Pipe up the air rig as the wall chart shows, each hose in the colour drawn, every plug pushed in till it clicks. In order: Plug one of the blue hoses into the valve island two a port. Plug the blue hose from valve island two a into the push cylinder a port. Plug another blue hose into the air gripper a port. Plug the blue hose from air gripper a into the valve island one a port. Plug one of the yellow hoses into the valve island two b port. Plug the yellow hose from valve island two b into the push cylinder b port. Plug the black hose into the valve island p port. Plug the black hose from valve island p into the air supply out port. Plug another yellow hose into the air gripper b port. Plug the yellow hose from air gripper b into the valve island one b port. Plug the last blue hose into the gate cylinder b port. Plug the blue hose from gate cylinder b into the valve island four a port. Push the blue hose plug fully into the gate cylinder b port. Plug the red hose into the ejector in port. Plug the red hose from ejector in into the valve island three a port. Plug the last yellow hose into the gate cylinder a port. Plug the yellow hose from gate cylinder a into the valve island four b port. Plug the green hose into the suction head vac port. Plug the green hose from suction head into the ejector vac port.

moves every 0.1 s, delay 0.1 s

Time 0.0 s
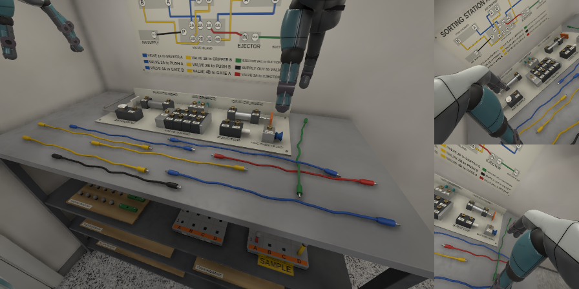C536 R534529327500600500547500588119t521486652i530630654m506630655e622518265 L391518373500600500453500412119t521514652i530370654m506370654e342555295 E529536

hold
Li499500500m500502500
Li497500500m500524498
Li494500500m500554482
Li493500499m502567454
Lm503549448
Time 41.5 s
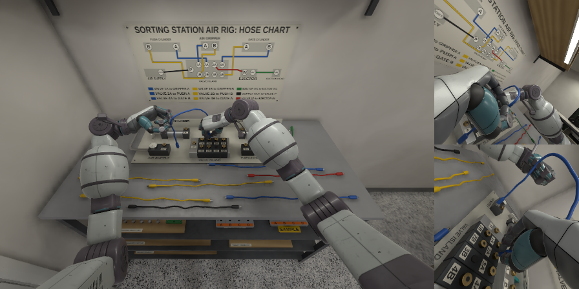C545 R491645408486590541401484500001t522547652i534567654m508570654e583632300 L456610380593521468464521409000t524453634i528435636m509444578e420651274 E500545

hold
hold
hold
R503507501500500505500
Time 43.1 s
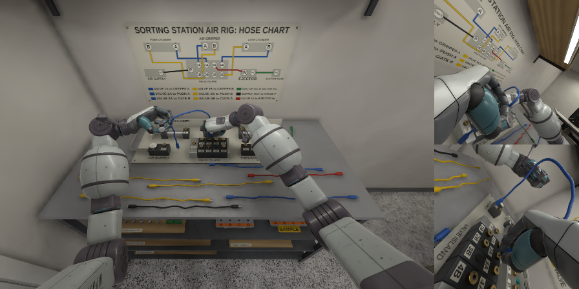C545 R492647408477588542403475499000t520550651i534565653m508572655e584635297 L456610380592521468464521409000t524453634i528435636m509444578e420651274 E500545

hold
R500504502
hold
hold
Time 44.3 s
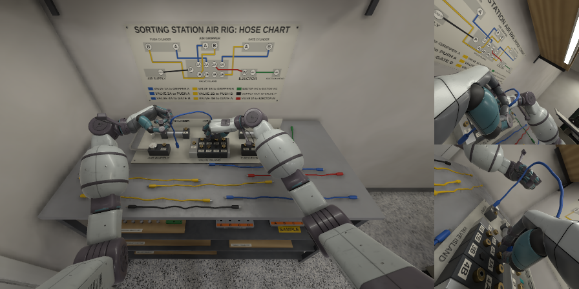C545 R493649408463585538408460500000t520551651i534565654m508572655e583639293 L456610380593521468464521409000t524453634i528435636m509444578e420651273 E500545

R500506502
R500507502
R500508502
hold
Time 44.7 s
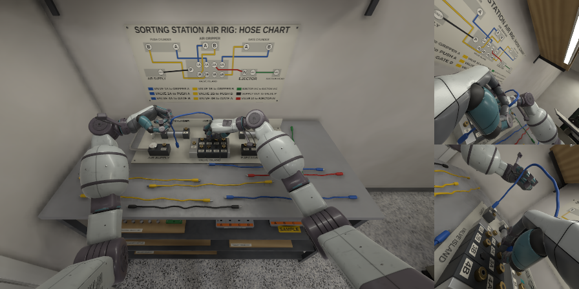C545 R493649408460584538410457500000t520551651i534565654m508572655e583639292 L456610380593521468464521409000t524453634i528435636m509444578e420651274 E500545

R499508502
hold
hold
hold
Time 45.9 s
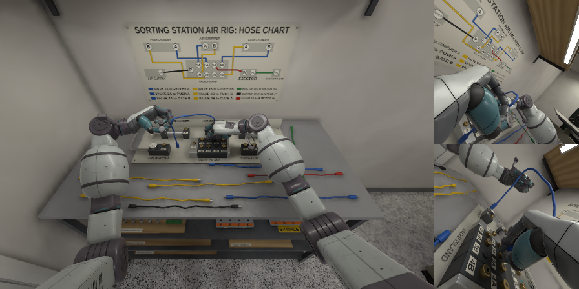C545 R494650408454580539413450499000t520552651i533566654m509573655e582641290 L455610381592521468464521409000t524453634i528435636m509444578e420651274 E500545

R499516502
hold
R498515502
R497515502
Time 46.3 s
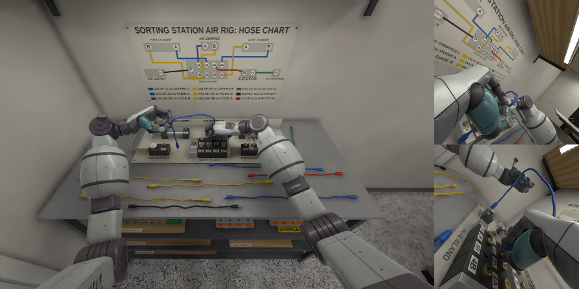C545 R494650408454580539413450499000t520553651i533566654m509573655e582642290 L455610381592521468464521409000t524453634i528435636m509444578e420651274 E500545

hold
R497515503
R498515503
R499515503
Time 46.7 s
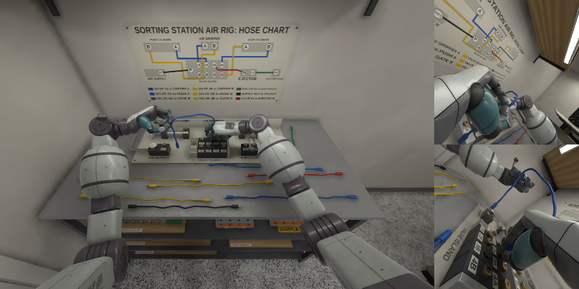C545 R494650408454580539413450499000t520553651i533566654m509573654e582642289 L455610381592521468464521409000t524453634i528435636m509444578e420651274 E500545

R498515503
hold
hold
hold
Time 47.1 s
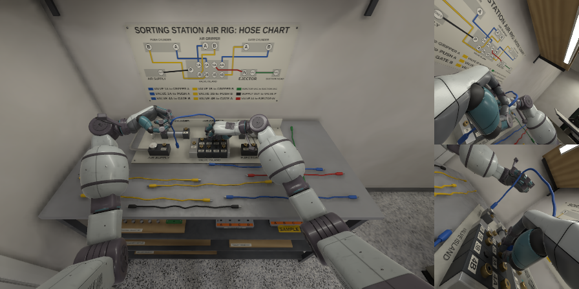C545 R494650408454580539413450499000t520553651i533566654m509573654e582642289 L455610381592521468464521409000t524453634i528435636m509444578e420651274 E500545

R499516500504500501500t505521491i497488495m499483493
R500517498509500503500
R500517499507501502500
R498513501502500500500t504521491m499483493
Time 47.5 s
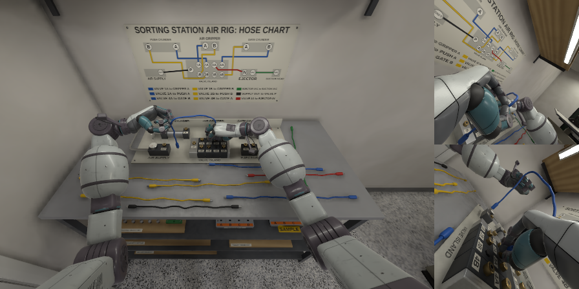C545 R495651407452575545415448496000t520554650i533563653m509573654e582644286 L455610380592521468464521409000t524453634i528435636m509444578e420651274 E500545

R497511501
hold
hold
hold
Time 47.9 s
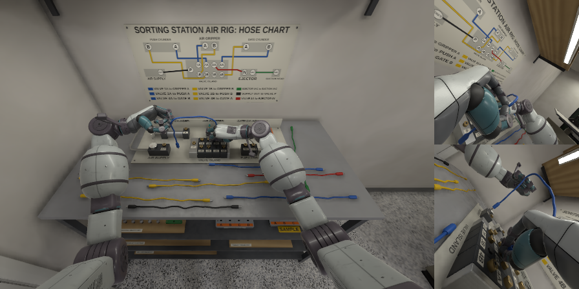C545 R495652407451573547416447494000t520554650i533563653m508572654e581645284 L455610380592521468464521409000t524453634i528435636m509444578e420651274 E500545

hold
R497510500
R496510500
hold
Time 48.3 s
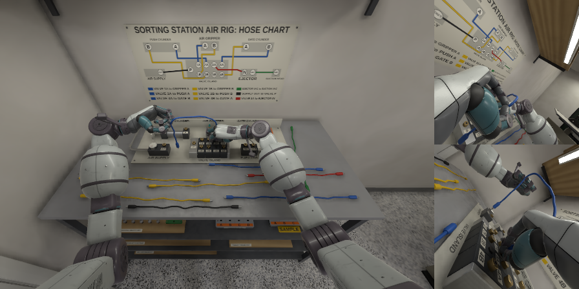C545 R495652407451573547415447495000t520556650i533563653m507568653e581645284 L455610380592521468464521409000t524453634i528435636m509444578e420651274 E500545

R496508500
R496508501
hold
R497508501
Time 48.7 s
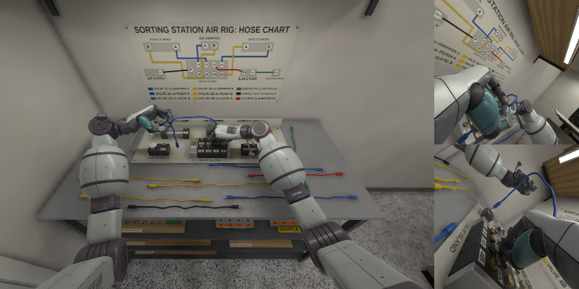C545 R495652407451574547415447495000t520556650i533563653m507568653e581645284 L455609380592521468464521409000t524453634i528435636m509444578e419651274 E500545

hold
R497508500
hold
hold
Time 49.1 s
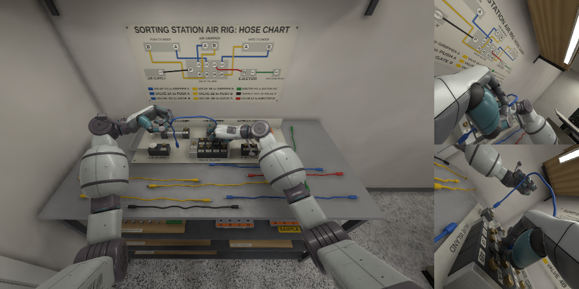C545 R495652407451574547415447495000t520556650i533563653m507568653e581645284 L455610380592521468464521409000t524453634i528435636m509444578e420651274 E500545

hold
R496508500
hold
hold
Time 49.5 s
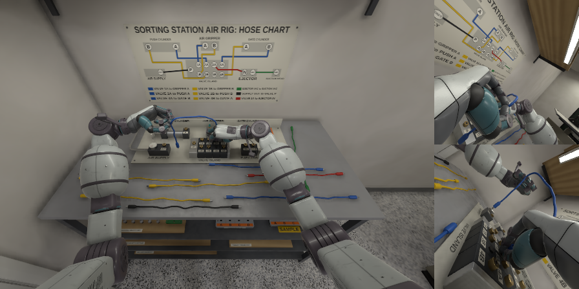C545 R495652407451574547415447495000t520556650i533563653m507568653e581645284 L455610380592521468464521409000t524453634i528435636m509444578e420651274 E500545

hold
R496505500t505518492
R496502500t503508496i499497498m500494497
R497501500t502492501i501508501m501504500
R497501500t501482503i501513501m501511501
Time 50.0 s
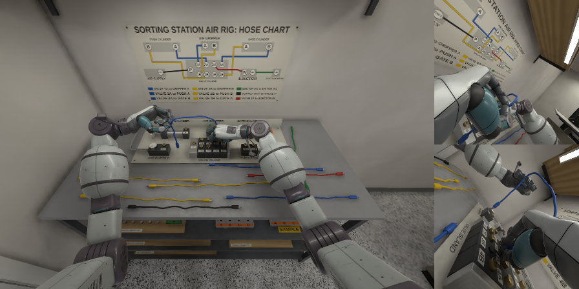C545 R495652407452574547415447495000t520556650i533563653m507568653e581645284 L455610380592521468464521409000t524453634i528435636m509444578e420651273 E500545

R497498500t501481504i501516502m501512501
R498496499t500480504i500516502m502510501
R501495500t501482503i499511501m502504500
R503494501t500484503m502500500
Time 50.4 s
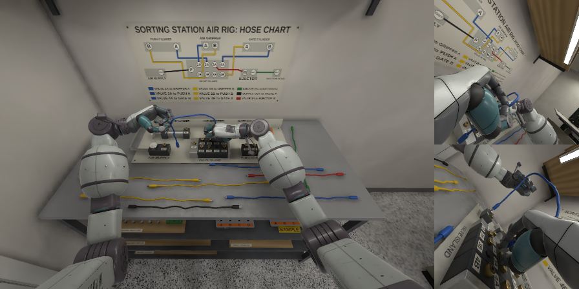C545 R494650407452574546415448495015t522545652i535578654m508582655e582645285 L456610380593521468464521409000t524453634i528435636m509444578e420651274 E500545

R503493502t499485502m502497499
R502494501t499488502i498502501m502495499
R501497501t498490501m502493498
Rt498493501i497500501m502492498
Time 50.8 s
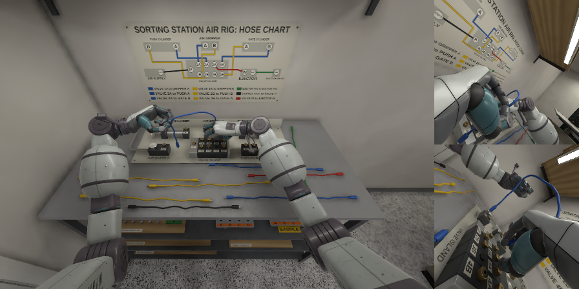C545 R494647407451574546415448495030t523534653i535582654m508585656e582644285 L456610380593521468464521409000t524453634i528435636m509444578e420651273 E500545

Rt498496501m502492498
R501502500t499499501i497500501m502492498
Rt499502500i497501500m502492497
Rt500502500i498499500m502493498
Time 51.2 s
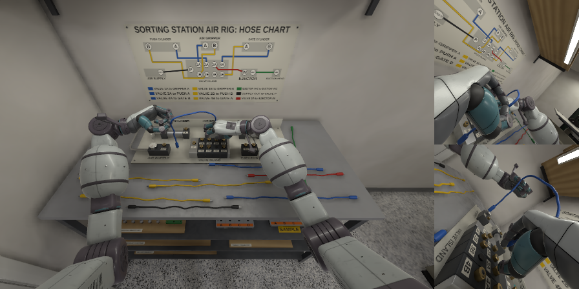C545 R494646407452574546415448495031t521529654i534580655m509582656e582644286 L456610380593521468464521409000t524453634i528435636m509444578e420651273 E500545

Rt501508499i499495500m501493499
Rt501509499i499495500
Rt501509499i499494500m501493499
Rt500506500i499494500m501493499
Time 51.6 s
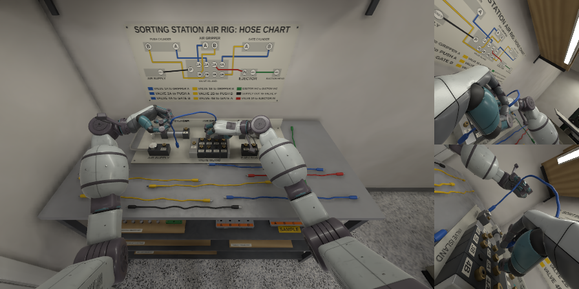C545 R494646407452574546415448495020t521536654i534575655m508578656e582644285 L456610380593521468464521409000t524453634i528435636m509444578e420650273 E500545

Rt500505500i499494500m501493499
Rt500505500i499494500m501493499
Rt500506500i499493500m501493499
Rt500505500i499494500m500492499
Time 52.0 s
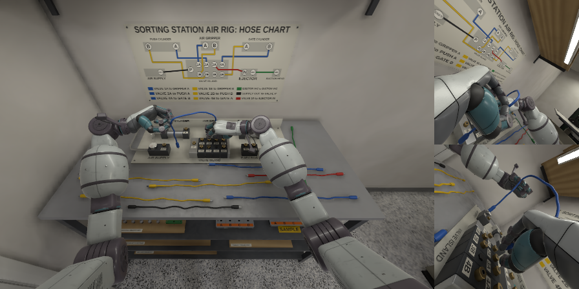C545 R494646407452574546415448495007t522543654i534568655m509573656e582644285 L456610380593521468464521409000t524453634i528435636m509444578e420650273 E500545

Rt500505500i499494499m500492498
Rt500506500m500491498
Rm500492498
Rt500507499
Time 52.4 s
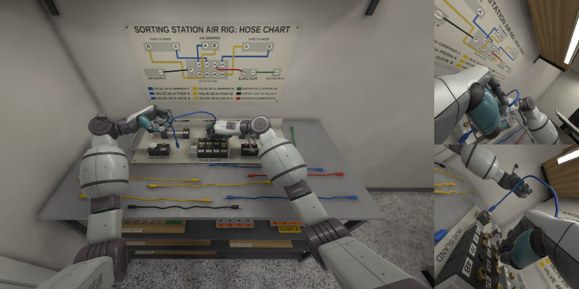C545 R494646407452574546415448495000t522548654i534562655m509566655e582644285 L456610380593521468464521409000t524453634i528435636m509444578e420651273 E500545

Rt501509497i499495498m500496498
Rt502521492i497489496m499491495
Rt504534484i494483492m498484490
Rt505539480i493481491m498481488
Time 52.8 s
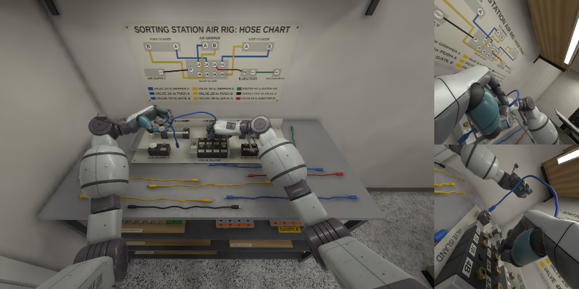C545 R494647407452574546415448495000t521552653i535561655m509564655e582644285 L456610380593521468464521409000t524453634i528435636m509444578e420651273 E500545

Rm497482489
hold
hold
L500500500
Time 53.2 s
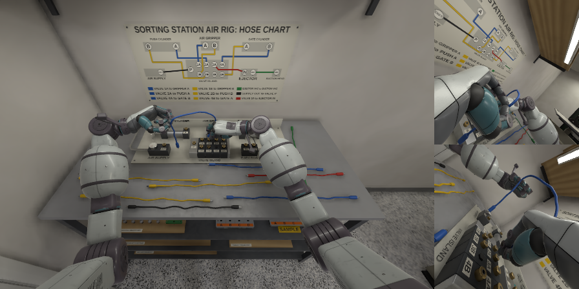C545 R494647407452574546415448495000t521557652i534558654m509564654e582644285 L456610380593521468464521409000t524453634i528435636m509444578e420651273 E500545

Rt506534482
hold
hold
hold
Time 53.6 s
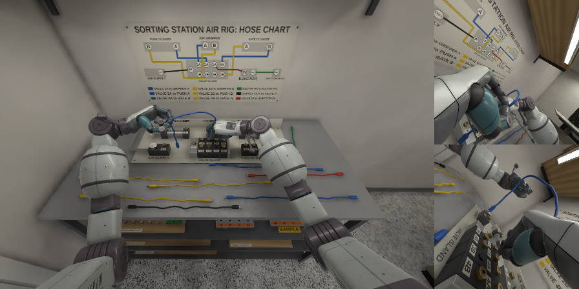C545 R494647407452574546415448495000t521557652i534558654m510564654e582644285 L456610380593521468464521409000t524453634i528435636m509444578e420651273 E500545

Rt505530484i494486493m497484490
Rt503509495i498502500m499500497
Rt501479501i500522502m500520500
Rt499465502i499533502m500525500
